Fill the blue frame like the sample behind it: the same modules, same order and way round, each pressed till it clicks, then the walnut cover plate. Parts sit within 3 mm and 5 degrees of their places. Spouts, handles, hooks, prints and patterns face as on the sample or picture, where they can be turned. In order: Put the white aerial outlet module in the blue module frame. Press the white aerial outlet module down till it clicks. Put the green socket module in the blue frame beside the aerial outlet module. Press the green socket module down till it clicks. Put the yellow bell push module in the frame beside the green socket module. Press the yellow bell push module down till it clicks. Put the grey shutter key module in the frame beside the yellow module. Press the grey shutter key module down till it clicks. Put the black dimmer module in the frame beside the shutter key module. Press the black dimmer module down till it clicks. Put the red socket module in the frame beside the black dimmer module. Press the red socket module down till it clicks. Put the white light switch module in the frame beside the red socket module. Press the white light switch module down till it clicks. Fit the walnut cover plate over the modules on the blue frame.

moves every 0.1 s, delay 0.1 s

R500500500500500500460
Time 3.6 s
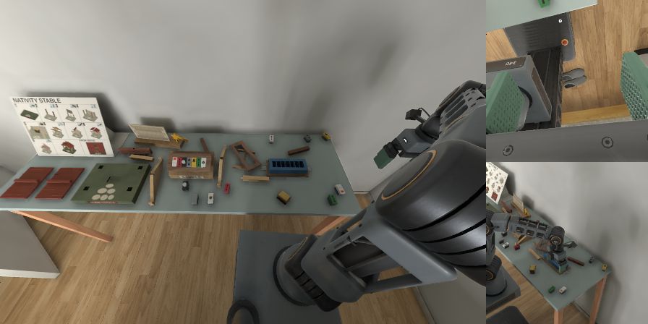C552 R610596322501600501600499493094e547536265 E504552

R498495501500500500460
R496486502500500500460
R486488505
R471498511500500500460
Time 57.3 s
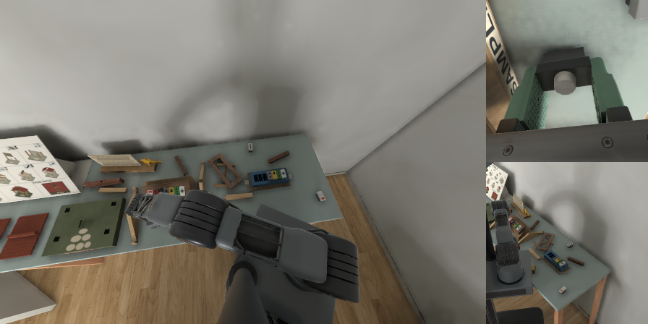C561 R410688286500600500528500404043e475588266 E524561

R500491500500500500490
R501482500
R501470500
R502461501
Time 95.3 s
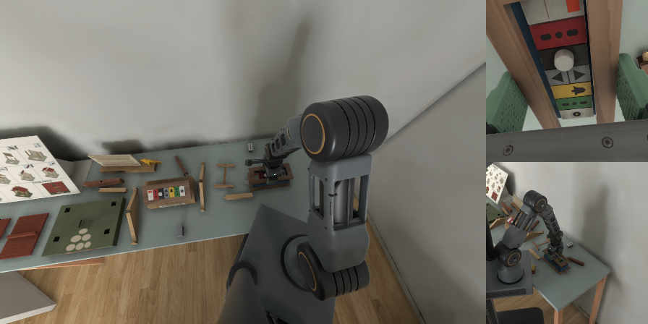C561 R527677334499600502484498599083e536552295 E524561

R503506498507501504500
R502506500
R498504500
R496501499
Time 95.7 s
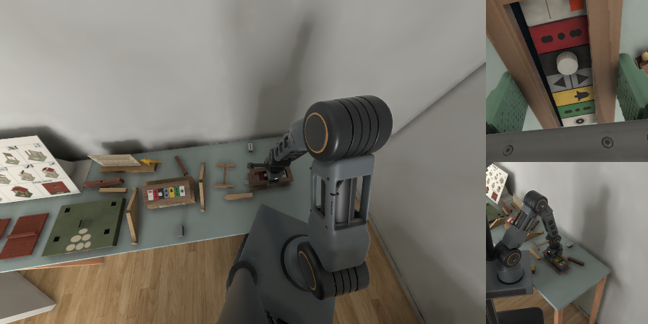C561 R528680333495599510485490598083e537552295 E524561

R497501499501500498500
R499503501501500496500
R500502503
R500501503499500499500
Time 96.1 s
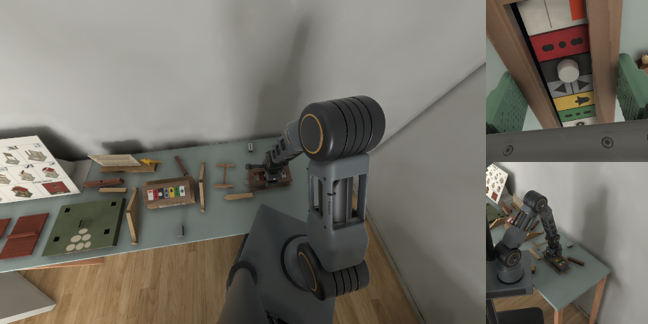C561 R527680333498599511485489598083e536553296 E524561

R501502502494500499500
R501504501490500498500
R501505500492500499500
R500507499
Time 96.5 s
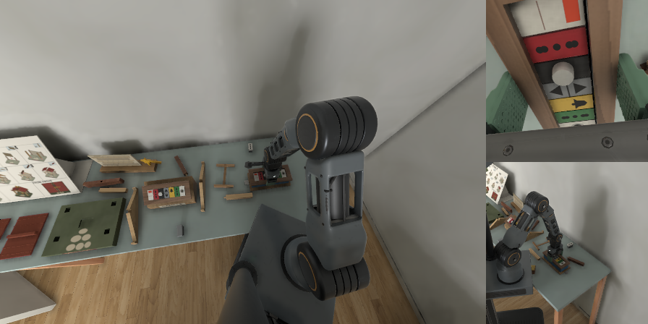C561 R527682334500600500485500599083e535556299 E524561

R500507499
R500505499
R500504499
hold
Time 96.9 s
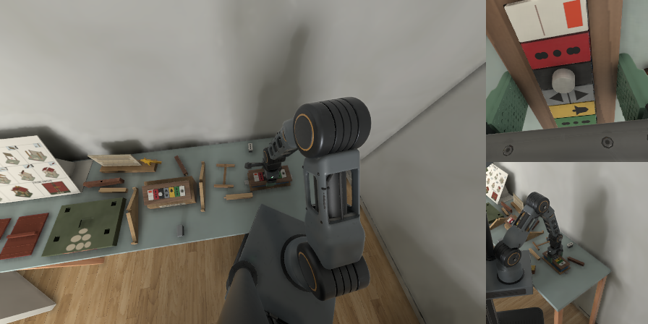C561 R528684334501600500485500599083e535557300 E524561

hold
R500504500499500501511
hold
hold
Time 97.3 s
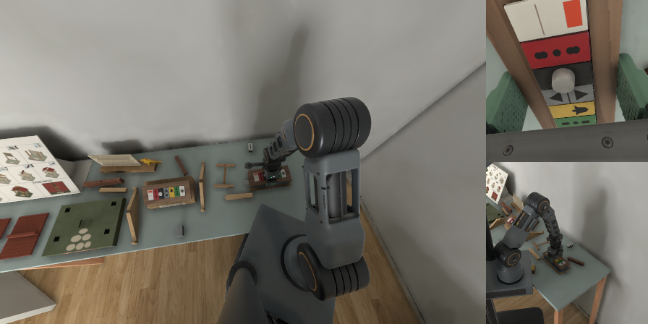C561 R528684334500600500485500599083e535557300 E524561

hold
hold
hold
R500497500
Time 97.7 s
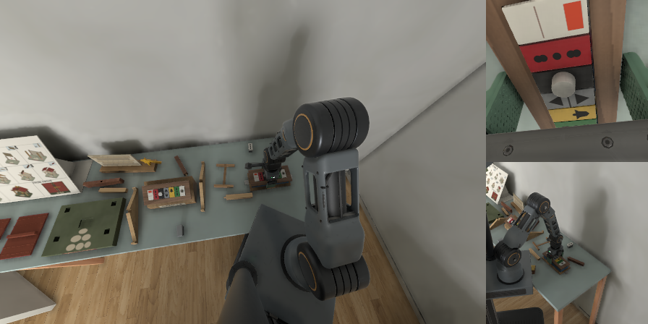C561 R528685334500600500485500599094e535558301 E524561

R500490500
R500481499
R503470498
R508463498
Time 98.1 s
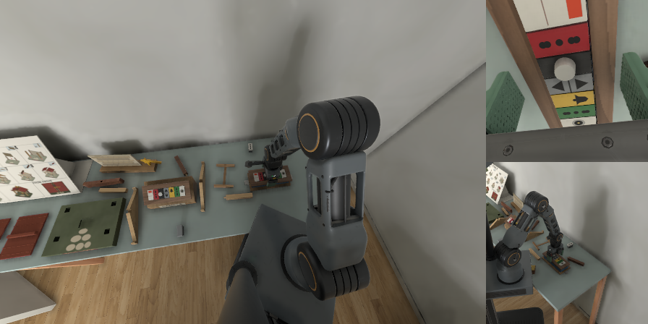C561 R528676334500600500485500599094e536552295 E524561

R514459496
R519458494
R520463493
R518471494
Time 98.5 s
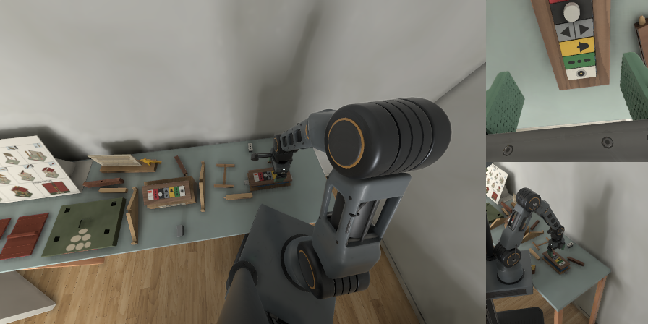C561 R534660332500600500485500599094e541544284 E524561

R514480496
R510486498
R505493499
hold
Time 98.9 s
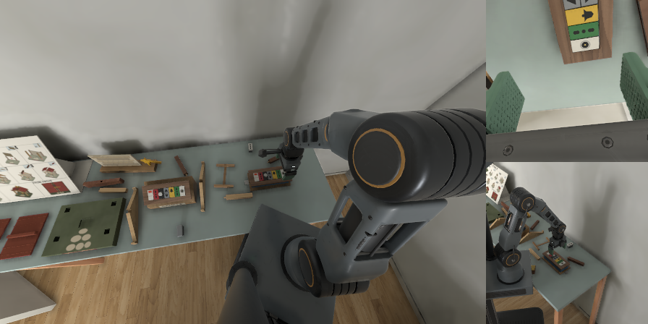C561 R540652330500600500485500599094e544539274 E524561

hold
hold
hold
hold
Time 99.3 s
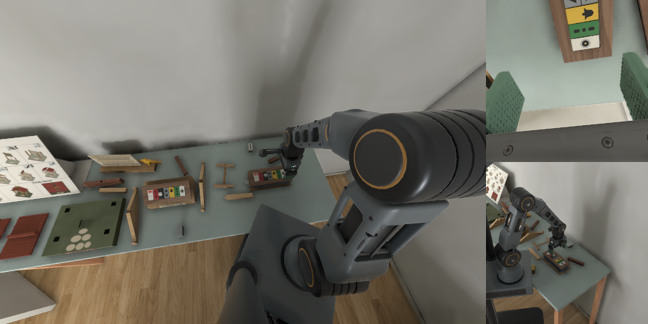C561 R540652330500600500485500599094e544539274 E524561

hold
hold
hold
hold
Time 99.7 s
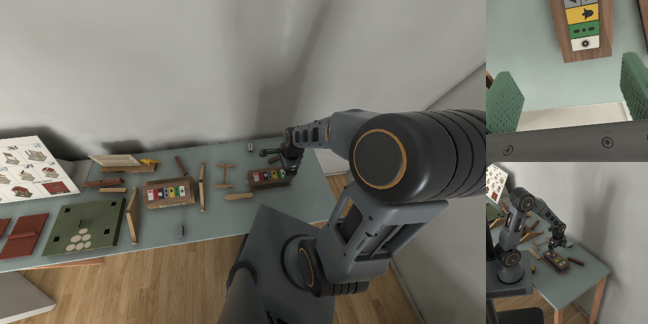C561 R540652330500600500485500599094e544539274 E524561

done
